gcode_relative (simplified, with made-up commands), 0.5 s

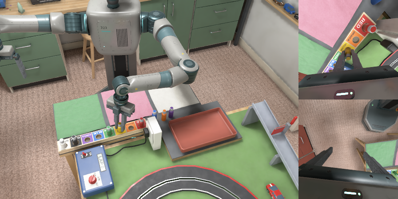R 449 -502 232, 0 0 -100, 0 100 0, 128. L 652 34 56, 15 -8 -99, 50 87 0, 24. Camera 1424 136 1130, -66 4 -75, 4 100 1

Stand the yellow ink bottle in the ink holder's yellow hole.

T2 G91 G1 X0.0 Y0.2 Z-4.8 A0.0 B0.0 C0.0 S20.8
